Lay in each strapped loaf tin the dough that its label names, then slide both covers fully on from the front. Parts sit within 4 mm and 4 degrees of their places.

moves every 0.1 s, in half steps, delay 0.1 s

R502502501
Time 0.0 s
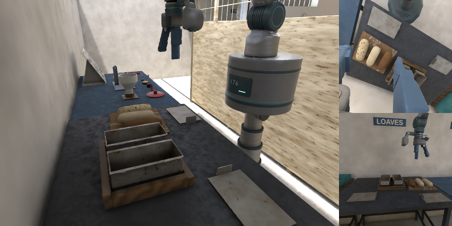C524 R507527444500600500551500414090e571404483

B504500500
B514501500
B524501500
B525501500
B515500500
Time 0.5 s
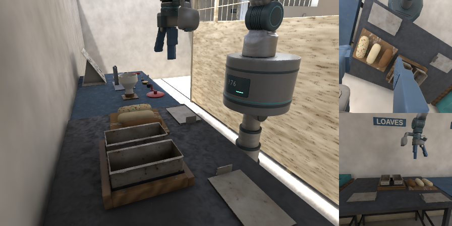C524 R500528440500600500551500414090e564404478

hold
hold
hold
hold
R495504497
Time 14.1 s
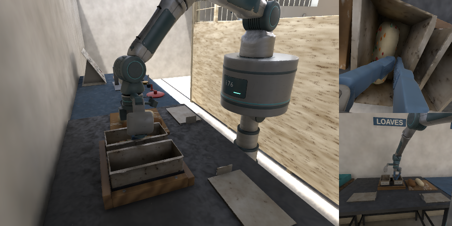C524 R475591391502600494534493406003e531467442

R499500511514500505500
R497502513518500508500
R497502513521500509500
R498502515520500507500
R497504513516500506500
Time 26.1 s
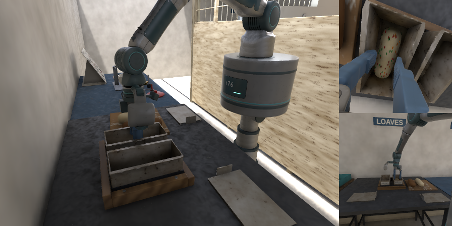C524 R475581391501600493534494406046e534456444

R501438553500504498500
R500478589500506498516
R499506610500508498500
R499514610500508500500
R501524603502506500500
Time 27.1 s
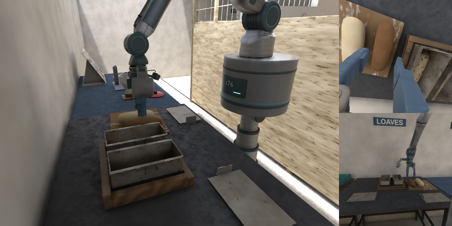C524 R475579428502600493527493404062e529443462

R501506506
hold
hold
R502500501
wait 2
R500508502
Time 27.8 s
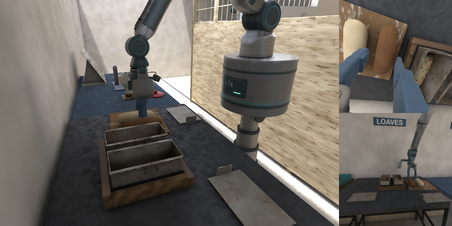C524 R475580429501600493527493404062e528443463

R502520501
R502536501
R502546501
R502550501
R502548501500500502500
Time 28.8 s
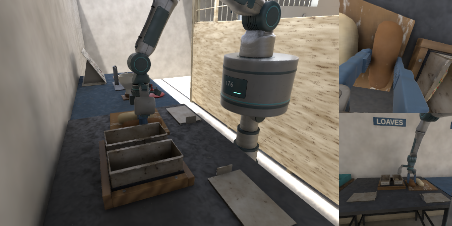C524 R475594430501600493527493404052e524453461

R501502510
R500502508
hold
hold
R502502501500500500495
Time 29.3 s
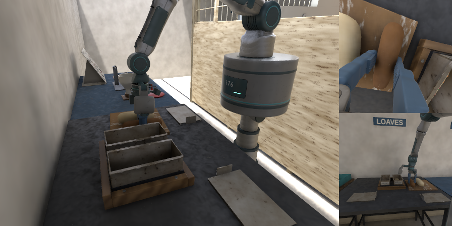C524 R474594431501600493527493404045e524453461

hold
hold
hold
hold
hold
R502490500
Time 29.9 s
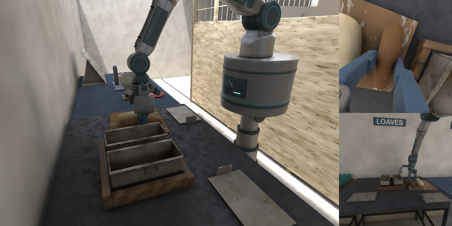C524 R474594431501600493527493404044e524453461

R502472500
R500440500
R502414500
R503398489
R507402469502498500500
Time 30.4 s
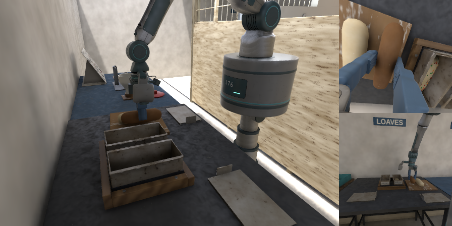C524 R474579431501600493527493404044e529442464

R510432434502496500500
R515468403
R520494385500496500500
R521500381500496500500
R520498384498496500500
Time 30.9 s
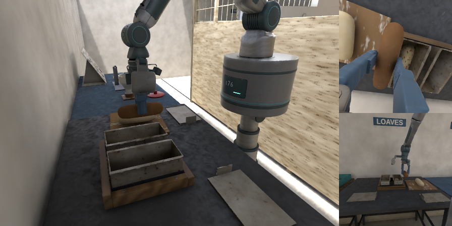C524 R478570407502600494530494405044e535442452

R520500385498496500500
R518498386499496502500
R518500384500496502500
R518500386
R519504390498496500500
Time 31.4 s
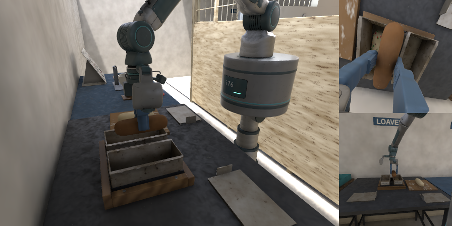C524 R483570377501600495533495406044e540455437

R516506409
R512508433
R506506459
R503504479
R502500493
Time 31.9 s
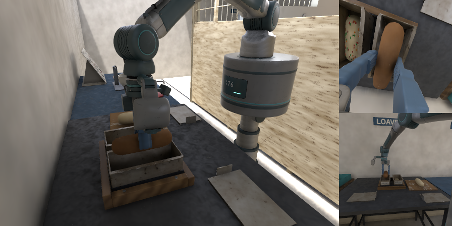C524 R486572360501600494534494406044e542468430

R502500500
hold
hold
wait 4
R501496506
hold
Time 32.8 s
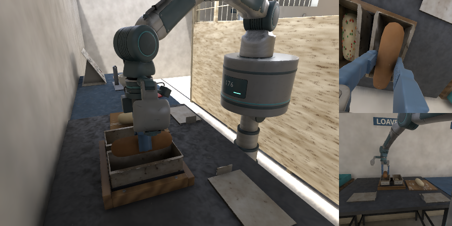C524 R486572360501600494534494406044e542469430

hold
hold
R503512503502500500500
R505530503
R505552503
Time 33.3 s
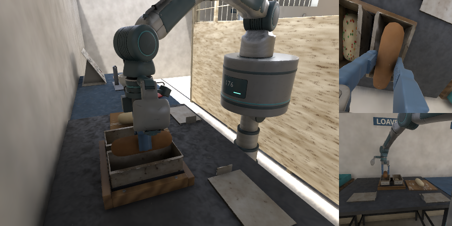C524 R486573360502600494534494406044e542471429

R501560504
R501564506
R501558504
R501544504
R503530503
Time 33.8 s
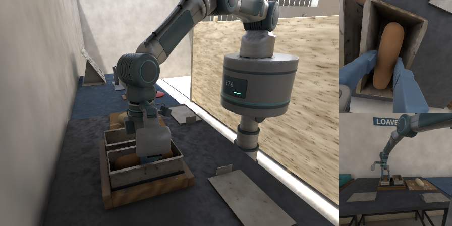C524 R486589360502600495534494406044e541482428

R501518504
R500508502
hold
hold
hold
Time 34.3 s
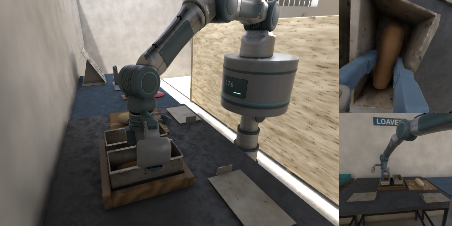C524 R486593360502600494534494406044e541484428

R503500503500500500510
hold
R501498506
hold
R500498508500500500496
hold
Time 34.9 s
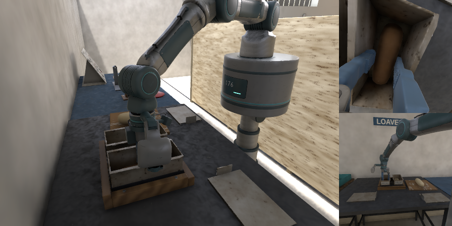C524 R486593360502600494534494406049e541484428

R500498508500500500497
hold
R503502503
hold
hold
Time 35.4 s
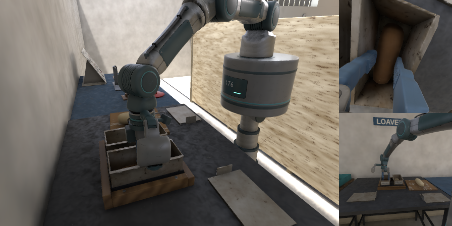C524 R486592360502600494534494406046e540484428

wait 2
R501498504
R501488504
R501472504
R500442502
R504416501500500500497
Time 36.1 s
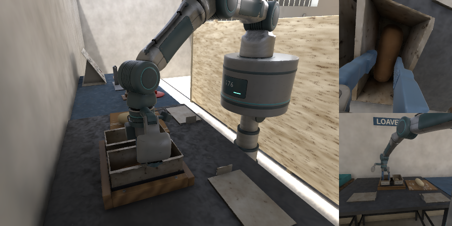C524 R486587361502600494534494406046e541479428

R517406504500500500497
R539416509502500500493
R571454511
R599494514504500501493
R616520516
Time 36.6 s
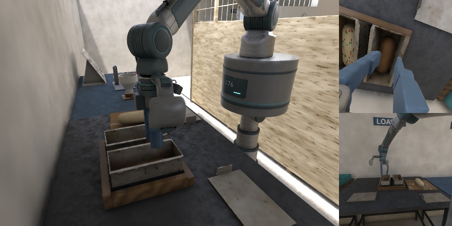C524 R499572362501600495534495406030e548458429

R616522516504500501494
R616522516504500501500
R614524517504500501496
R611532515504500499500
R602538513
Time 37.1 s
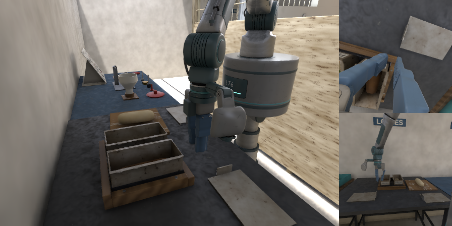C524 R528578365500600499534499406020e562447425

R583542512502500500500
R560536509
R535526508
R520514505
R509508504
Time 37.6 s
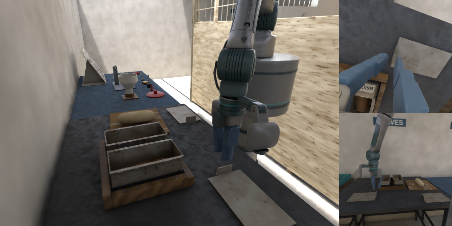C524 R542586367500600500534500406020e568448421

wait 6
R500500502
hold
hold
R500508502
R501518504
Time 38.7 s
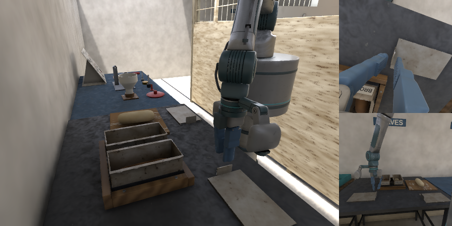C524 R542586367500600500534500406020e568448421

R503532503
R501540506
R501544506
R500540506
R500532506
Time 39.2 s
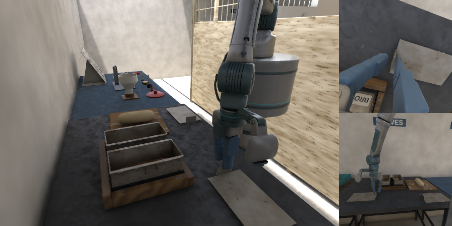C524 R542595367500600500534500406020e566455418

R499522504
R501512504
hold
R500500502
R500500502500500500480
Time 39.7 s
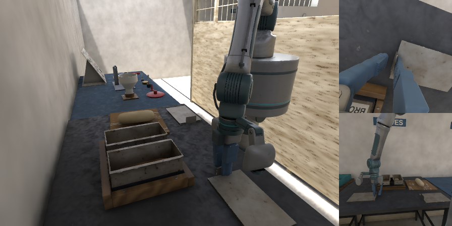C524 R542599368500600500534500406020e566457418

hold
hold
hold
hold
hold
hold
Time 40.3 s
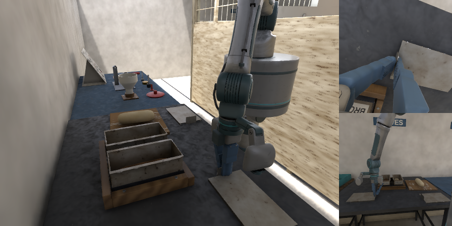C524 R542599368500600500534500406002e566457418

hold
R500488502
R500472502
R500446502
R501424504498502500500
R501406506498510500500
R505408511500524498500
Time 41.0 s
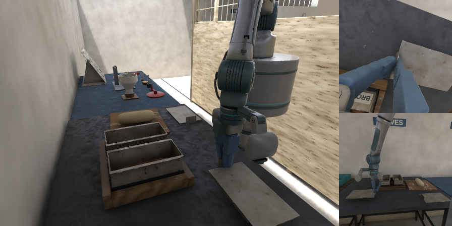C524 R542587368500600499533500406002e568446422

R509430518500546498500
R511456526500566500500
R514478530500576500500
R514488531500578500500
R514496531500578500500
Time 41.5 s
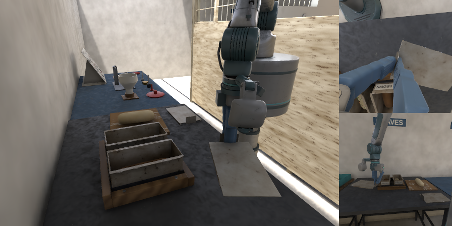C524 R545574373500600499484499401002e571435428

R514498531500578500500
R514500530500578500500
R515500533500576500500
R516502537500574500500
R517504541498570500500
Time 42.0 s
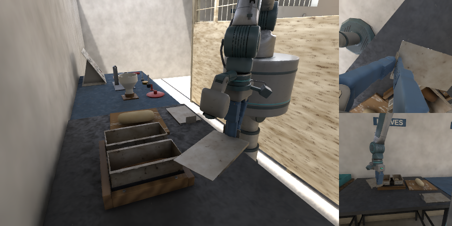C524 R548573381500600500424500435002e572431431

R519506543498554500500
R518508539500536500500
R511506528500518500500
R506506517
R505502511
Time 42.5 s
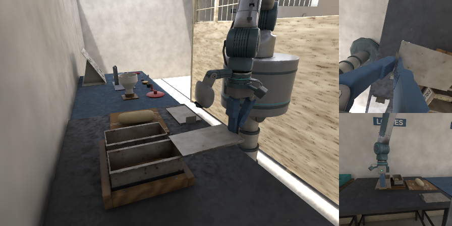C524 R552575389501600499406500466002e572429432

hold
R501500504500500502500
hold
hold
hold
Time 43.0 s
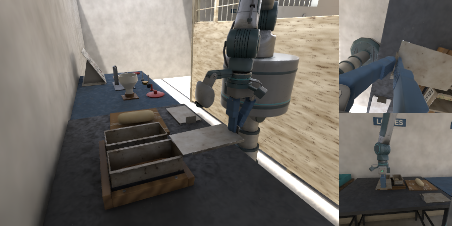C524 R552575390500600500406500466002e572429432

R499508502497500505500
R495518503496500507500
R492520502
R489514499
R484506496
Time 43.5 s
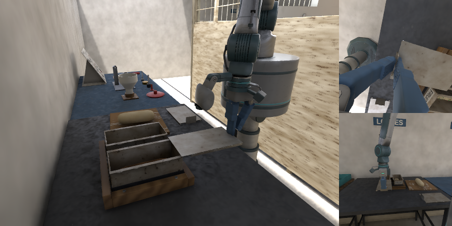C524 R551579390498600498406497466002e572431431

R476502494
R462500489
R449500484
R432500478
R416500472
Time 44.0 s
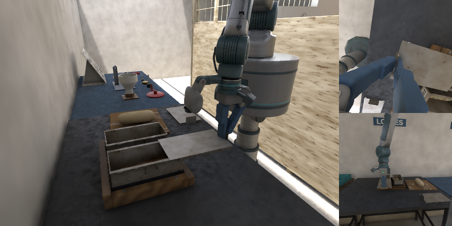C524 R540579386498600498406497466002e566435431

R405500468
R403498467
R405498468
R412500471
R428500477
